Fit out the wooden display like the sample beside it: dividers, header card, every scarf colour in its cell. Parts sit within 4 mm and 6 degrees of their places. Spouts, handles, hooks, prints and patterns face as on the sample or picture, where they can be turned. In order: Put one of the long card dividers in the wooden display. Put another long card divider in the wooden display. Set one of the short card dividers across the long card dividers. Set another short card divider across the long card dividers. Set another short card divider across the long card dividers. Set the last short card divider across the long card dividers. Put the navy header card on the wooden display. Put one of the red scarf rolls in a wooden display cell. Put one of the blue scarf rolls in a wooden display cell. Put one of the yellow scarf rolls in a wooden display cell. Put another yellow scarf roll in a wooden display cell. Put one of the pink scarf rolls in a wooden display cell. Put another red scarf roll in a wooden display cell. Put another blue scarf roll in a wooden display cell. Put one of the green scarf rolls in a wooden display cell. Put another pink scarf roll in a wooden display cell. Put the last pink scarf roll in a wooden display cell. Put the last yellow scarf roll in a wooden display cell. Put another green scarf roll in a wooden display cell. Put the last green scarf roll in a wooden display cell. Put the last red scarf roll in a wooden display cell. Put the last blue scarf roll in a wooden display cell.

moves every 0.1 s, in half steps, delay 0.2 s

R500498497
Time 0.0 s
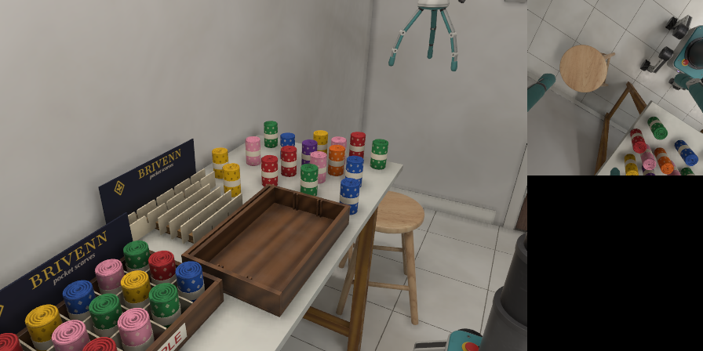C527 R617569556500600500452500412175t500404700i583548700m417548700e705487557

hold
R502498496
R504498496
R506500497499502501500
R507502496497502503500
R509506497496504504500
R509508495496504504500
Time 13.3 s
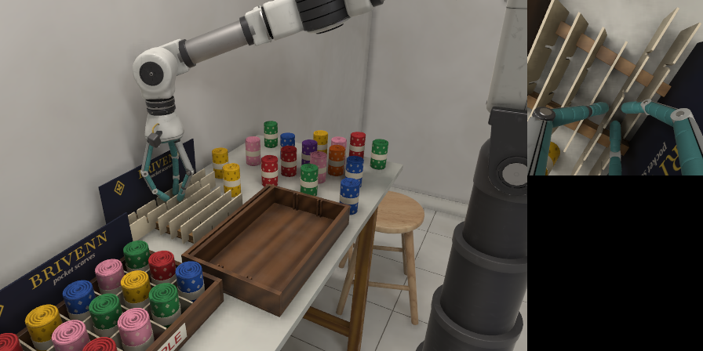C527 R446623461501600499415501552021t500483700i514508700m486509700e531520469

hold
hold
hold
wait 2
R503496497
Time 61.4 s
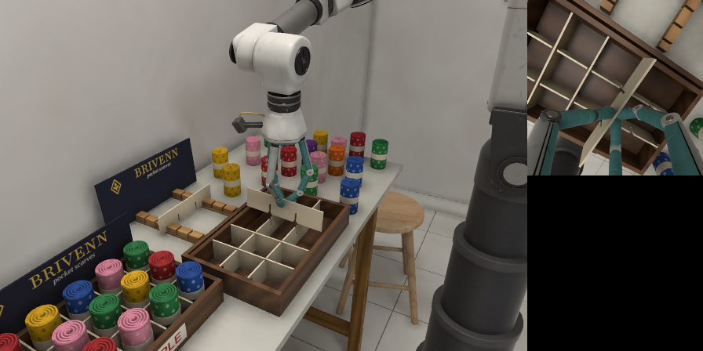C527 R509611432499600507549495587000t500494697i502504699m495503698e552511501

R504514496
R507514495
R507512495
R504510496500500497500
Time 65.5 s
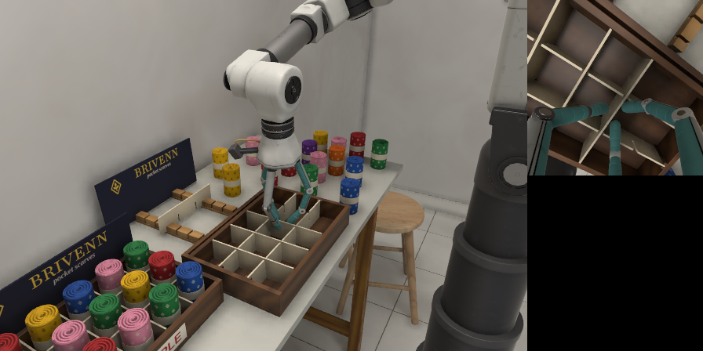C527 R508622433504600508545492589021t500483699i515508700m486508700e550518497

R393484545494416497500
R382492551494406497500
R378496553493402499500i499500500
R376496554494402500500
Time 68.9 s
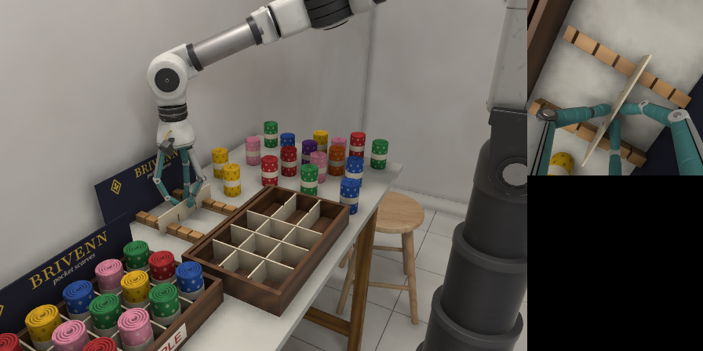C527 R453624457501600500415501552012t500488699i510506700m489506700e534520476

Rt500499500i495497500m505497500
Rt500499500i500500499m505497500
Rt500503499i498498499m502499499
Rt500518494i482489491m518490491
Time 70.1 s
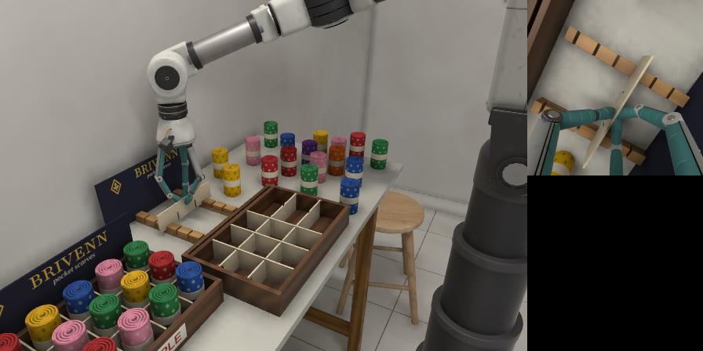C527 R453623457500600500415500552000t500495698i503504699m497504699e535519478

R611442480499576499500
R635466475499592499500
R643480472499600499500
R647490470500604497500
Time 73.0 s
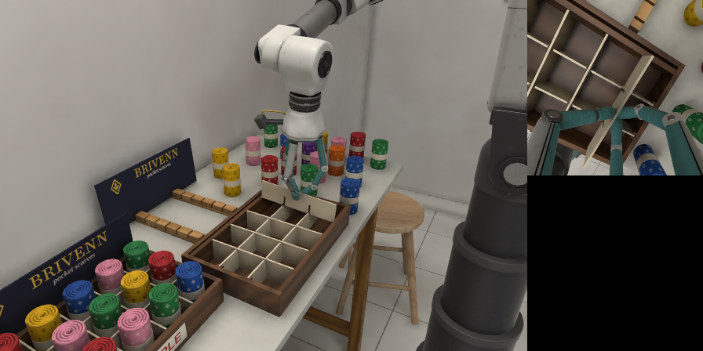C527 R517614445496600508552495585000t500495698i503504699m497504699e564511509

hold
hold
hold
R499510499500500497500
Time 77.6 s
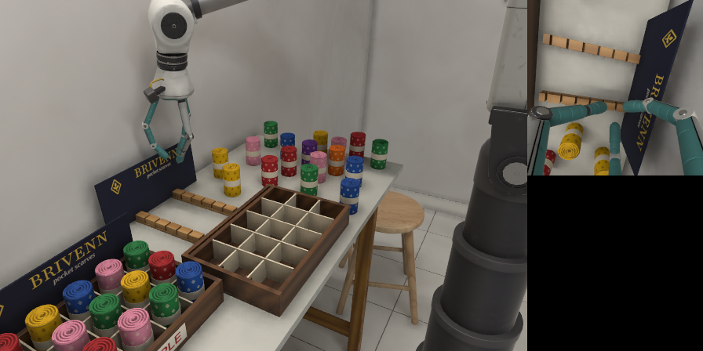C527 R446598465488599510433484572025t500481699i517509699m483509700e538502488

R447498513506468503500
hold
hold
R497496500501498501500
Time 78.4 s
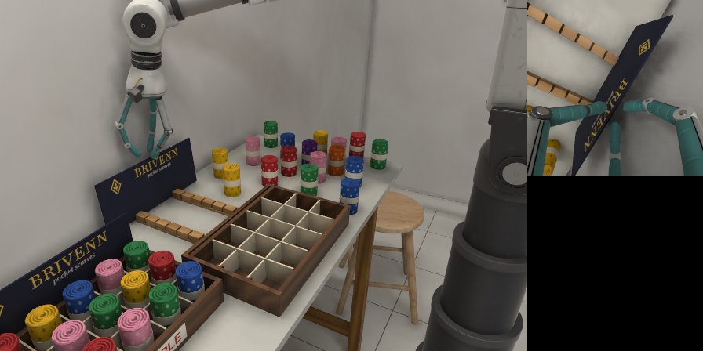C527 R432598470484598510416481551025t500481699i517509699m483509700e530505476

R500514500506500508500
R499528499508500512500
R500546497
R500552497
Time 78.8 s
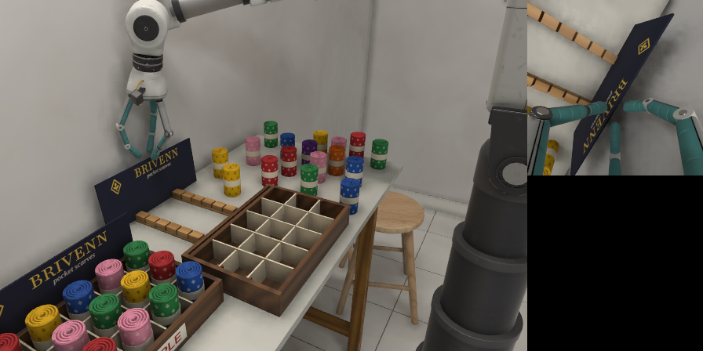C527 R432599470481598511417478551025t500481699i517509699m483509700e531506477

R501552496
R500536497
R503520497
hold
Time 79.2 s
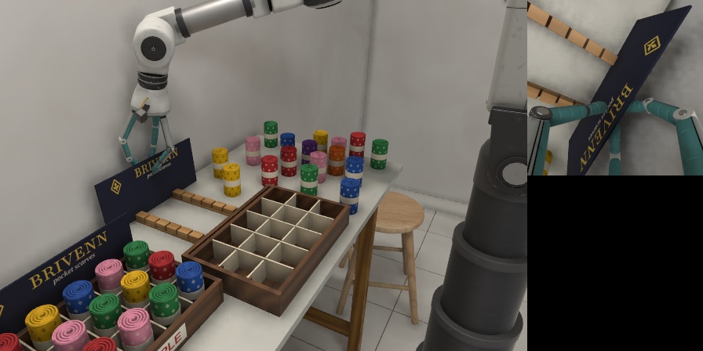C527 R432607470478597513417475550025t500481699i517509699m483509700e532510477

hold
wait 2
Rt500505500i496498500m505498500
hold
Rt500505500i496498500m505497500
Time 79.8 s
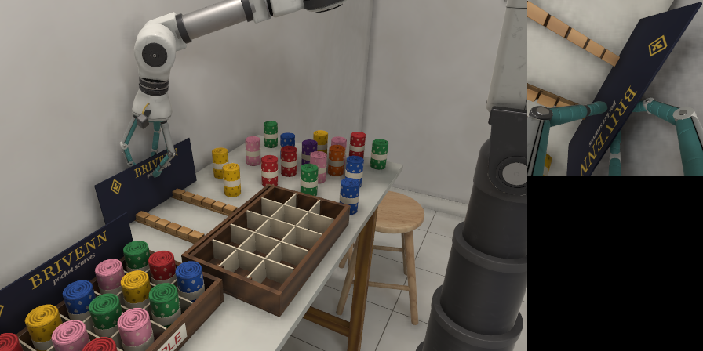C527 R432609470478597513417475550025t500481699i517509699m483509700e532511476

Rt500505500i496498500m504497500
Rt500505500i496498500m504497500
Rt500505500i496498500m505497500
Rt500505500i496498500m505497500
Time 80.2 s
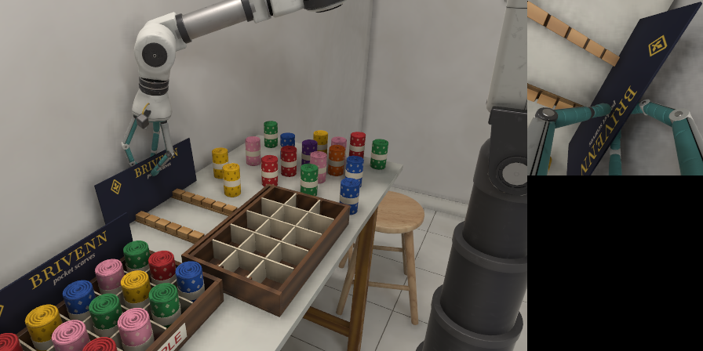C527 R432609470478597513417475550013t500488699i512506699m490506700e532511476

Rt500499500i496498500m505497500
Rt500499500i495497500m505497500
Ri495497500m504497499
Rt500503499i498499499m503497498
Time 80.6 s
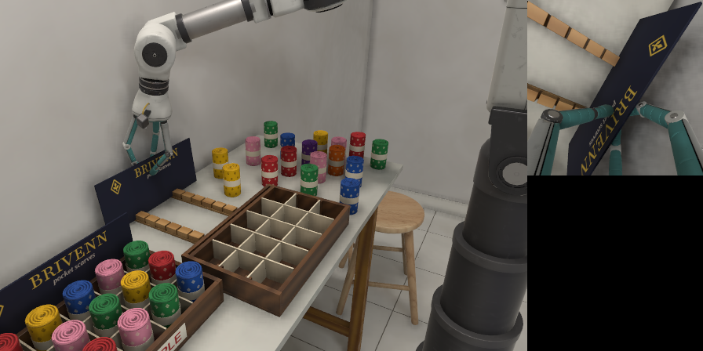C527 R432609470478597513417475550005t500490700i508505700m494504700e532511476

Rt500516494i482489491m520488490
Rt500529486i466480479m536479478
Rt500537480i456475469m546473467
R500490497t500536482i457475470m545474468
R500476497t500534483m544473468
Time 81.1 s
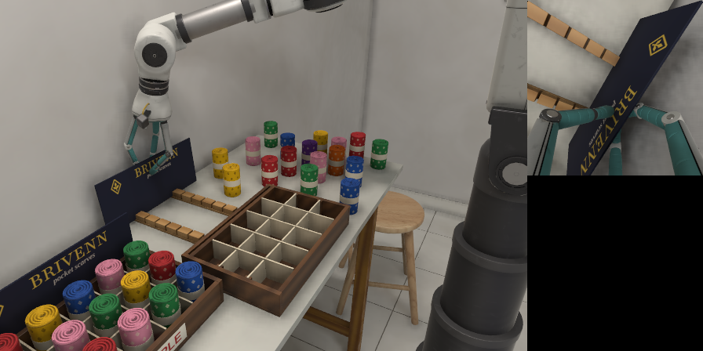C527 R432610470478597513417475550000t500493698i504503699m497503700e532511476

R504452496
R511422491
R530404479501500501500
R557398462
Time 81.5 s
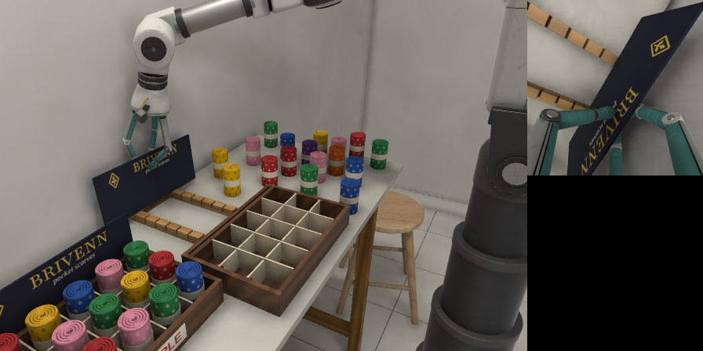C527 R432605470478597513417474550000t500494697i504504699m497503700e532510477

R586416446503500503500
R606438435503500503500
R617464426503500503500
R623482423503500503500e539458547
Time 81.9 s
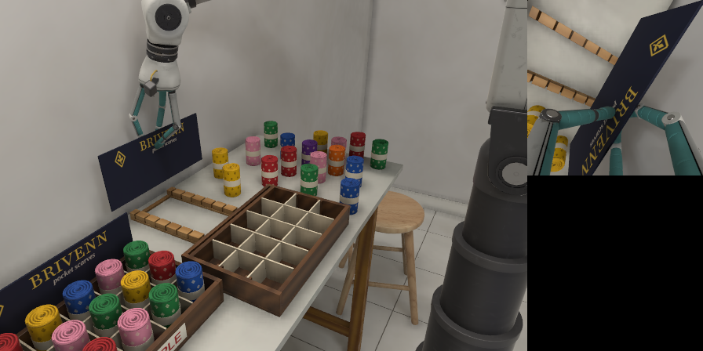C527 R441590464476596514418472550000t500494697i504504699m497503700e536499487

R624496421
R620504423501500501500
R613518428501500501500
R602532434
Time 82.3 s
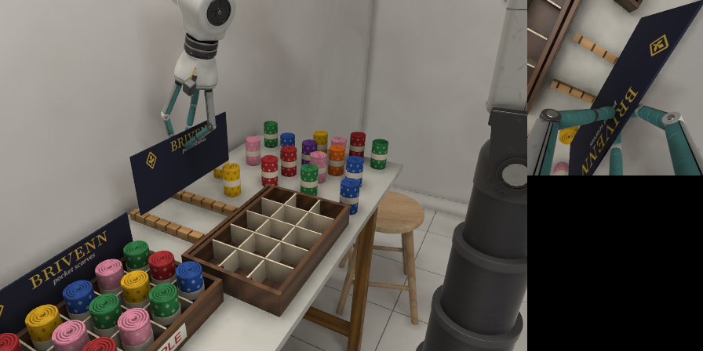C527 R461587453474595516419469549000t500494697i504504699m497503700e543491496

R580540449501500501500
R552542464
R526532481
hold
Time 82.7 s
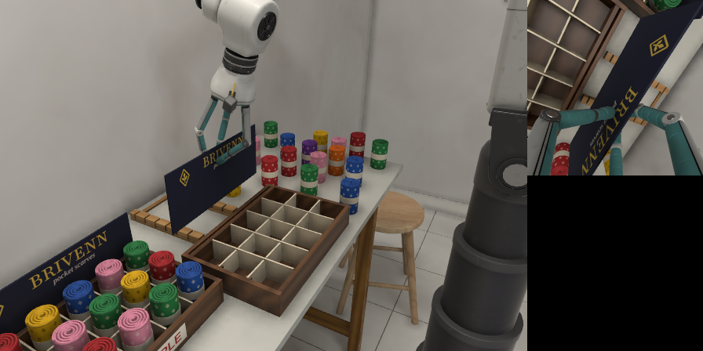C527 R477592443472595517419468549000t500494697i504504699m497503700e545490498

R503506497
hold
hold
hold
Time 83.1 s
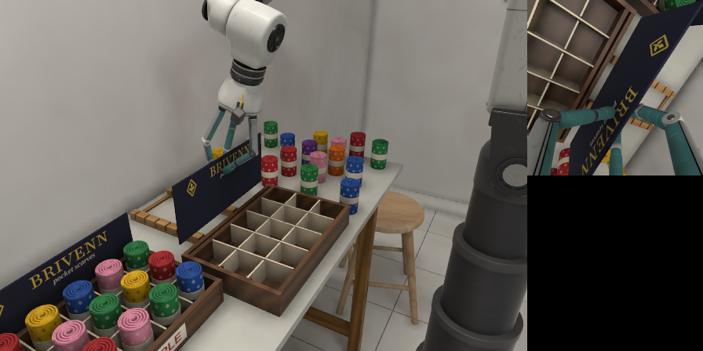C527 R479596441472595517419468549000t500494697i504504699m497503700e545493497

R508500491
R516502485500502500500
R525504482
R526506481501502499500
R519508485
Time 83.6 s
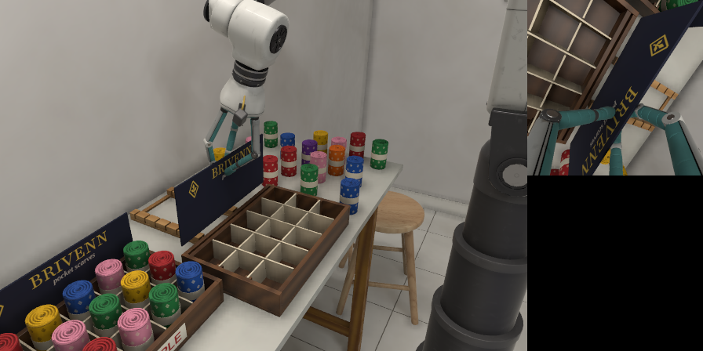C527 R480596440472595517419468550000t500494697i504504699m497503700e545493497

R509510490
R503512494
R500514497
R501510499
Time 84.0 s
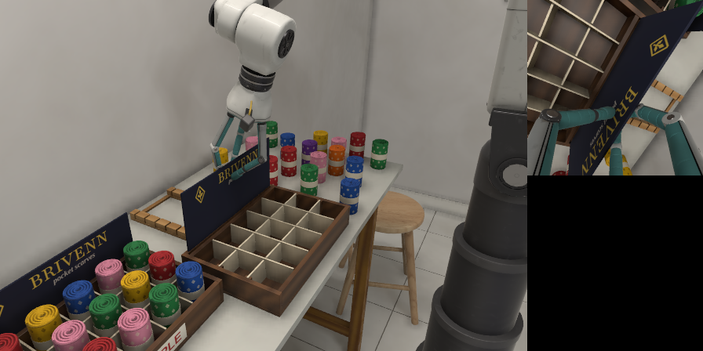C527 R483598439473595517419468550000t500494697i504504699m497503700e544494496

hold
hold
hold
R500510497
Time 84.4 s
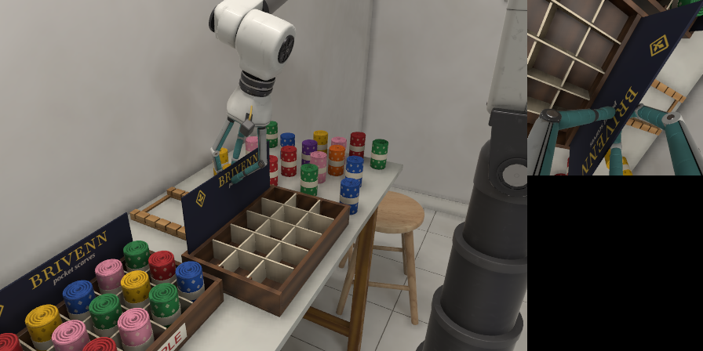C527 R483600439473595517419468550000t500494697i504504699m497503700e544495496

R500520497
R501534496
R501538496
R501538496
R500530497
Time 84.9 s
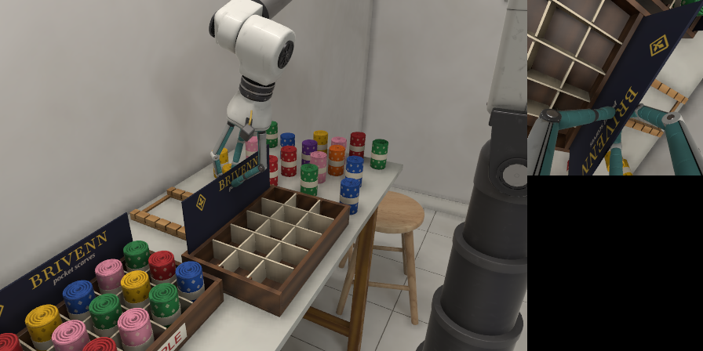C527 R483602439473595517419468550000t500494697i504504699m497503700e543497496

R501520499
R501512499
hold
R500502497
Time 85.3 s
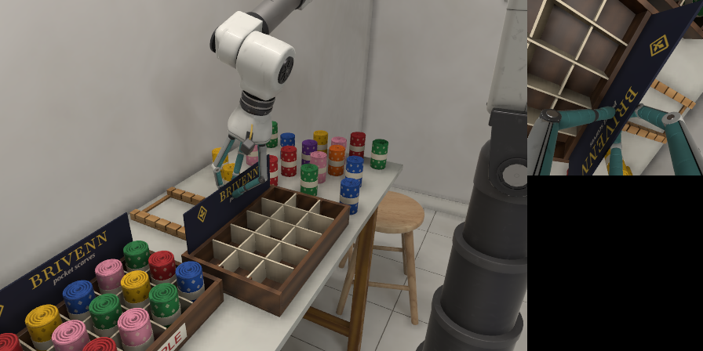C527 R483609439473595517419468550000t500494697i504504699m497503700e543501495

hold
hold
hold
Rt500532484i458475471m543473469
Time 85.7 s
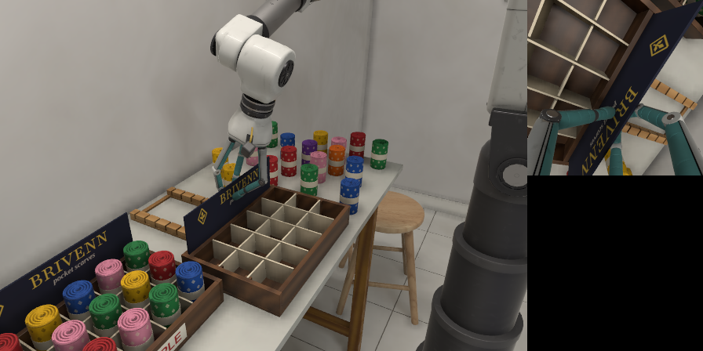C527 R483610439473595517419468550000t500494697i504504699m497503700e543501494

Rt500519490i472483482m529482480
Rt500493499i501499496m499499495
Rt500475503i522512501m477512500
Rt500473503i524514502m475514502
Rm479512503
Rt500495500
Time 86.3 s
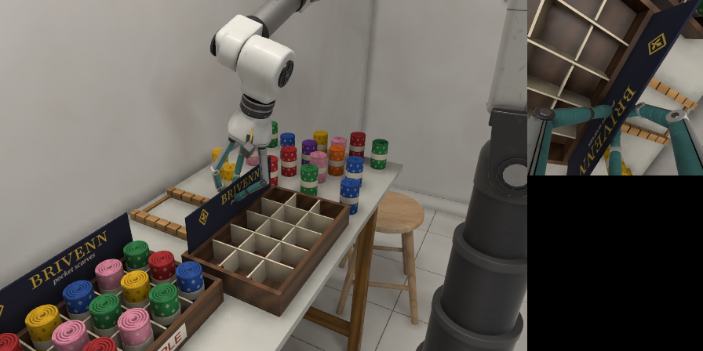C527 R483610439473595517419468550002t500489696i505503696m495503697e543501494

Rt500501500
R501496499
R501486499
R501472499
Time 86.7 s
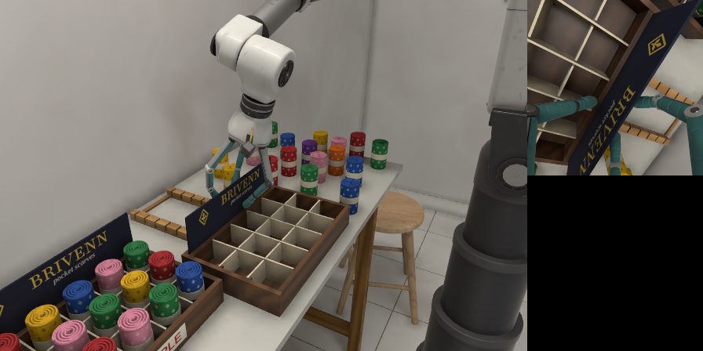C527 R483610439473595517419468550054t500466699i528516699m471517700e543501494

R504448504499500499500
R511432518497502497500
R525440553495504493500
R540460589493508490500
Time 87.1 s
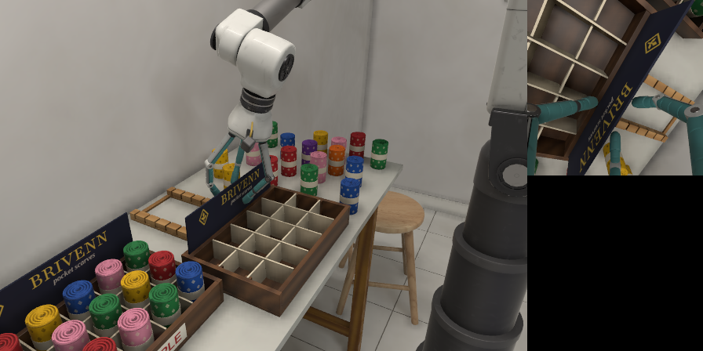C527 R483607439473595517419468550054t500466699i528516699m471517700e543499495

R551482615491510489500
R556490625490510488500
R556496625490510488500
R556496625491510486500
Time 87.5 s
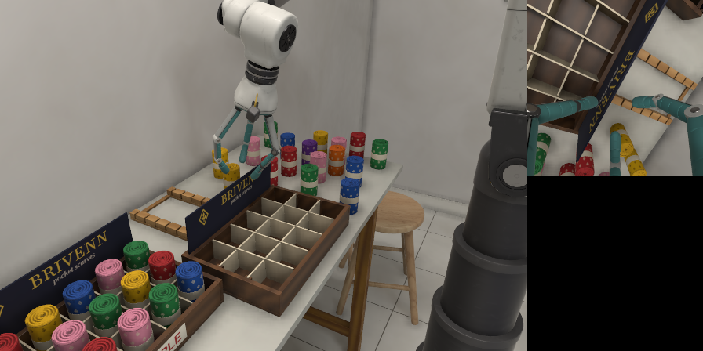C527 R488599451478596514420474554054t500466699i528516699m471517700e554494506

R554498624491510486500e604496552
R554498624491510486500e602494545
R554502621491510486500e592498536
R554508618491510486500e590504532
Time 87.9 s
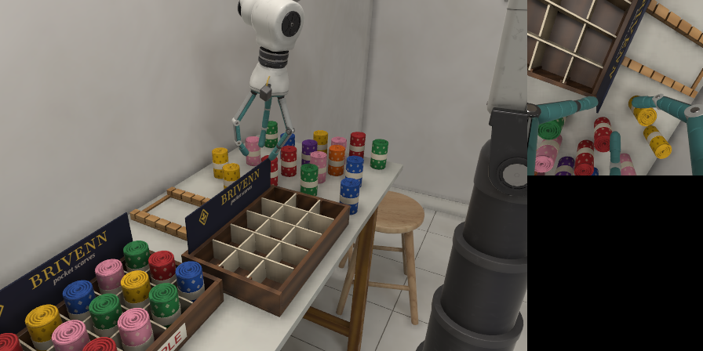C527 R498598472486599510422483560054t500466699i528516699m471517700e572493517

R554516615491510486500e579512524
R551522613490510488500e570518518
R545536602491510489500e551520512
R539548585494508492500
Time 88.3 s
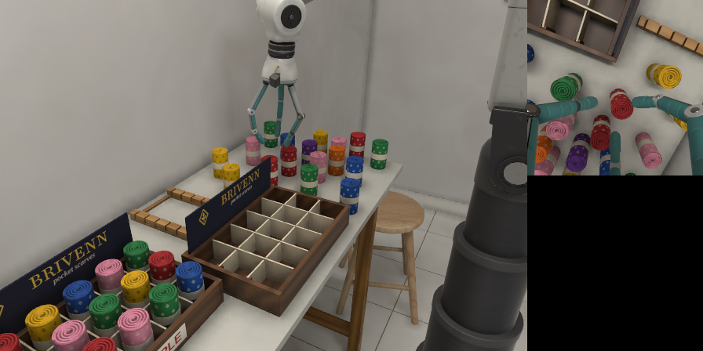C527 R508600492494600504424492565054t500466699i528516699m471517700e587493522

R526550554497504494500
R514540529
R506526508
hold
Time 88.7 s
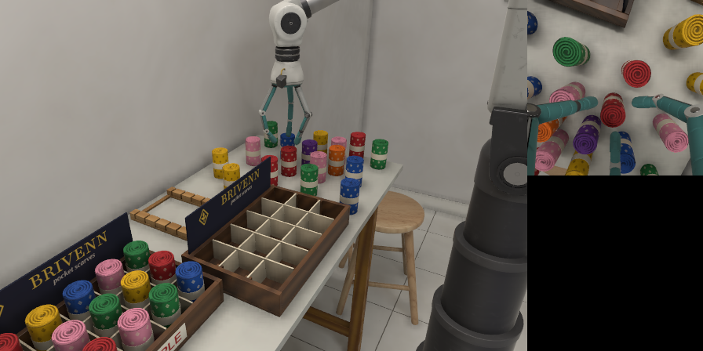C527 R514606506499600500427499568054t500466699i528516699m471517700e594496524

hold
hold
hold
R504500504500502500500
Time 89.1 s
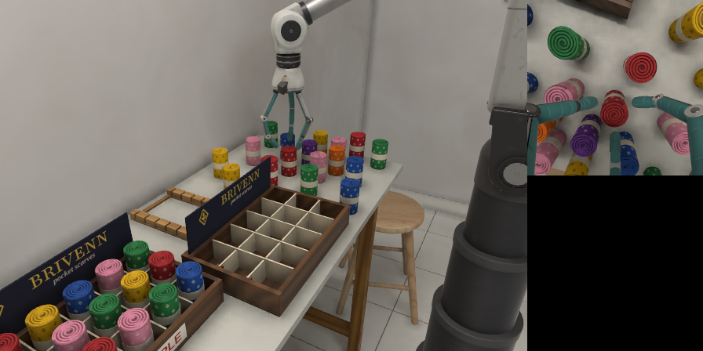C527 R516611509500600500427500568054t500466699i528516699m471517700e594498524

R507504510
R509520511
R507536507
R504542501
R501534499
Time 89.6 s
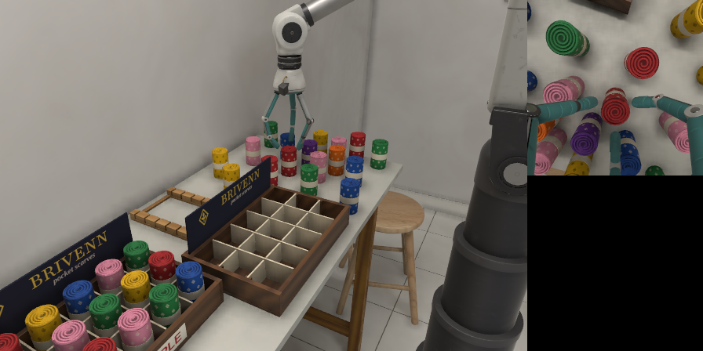C527 R517612510500600500428500569054t500466699i528517699m471517700e595498524

R500520497
hold
hold
hold
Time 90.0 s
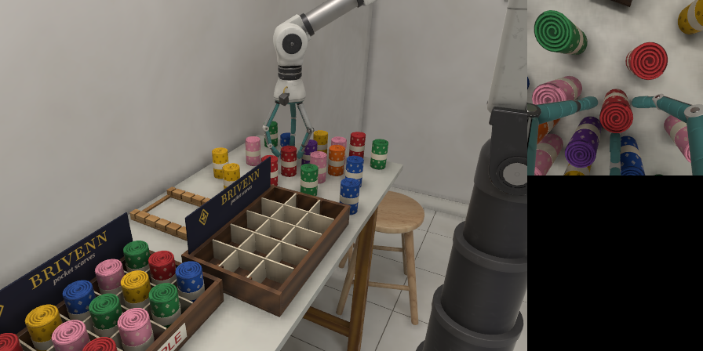C527 R517618511500600500428500569054t500466699i528516699m471517700e594502523

Rt500503500i498499500m503498500
Rt500505500i496498500m505497500
Rt500505500i496498500
Rt500505500i496498500m505497500
Rt500505500i496498500m505497500
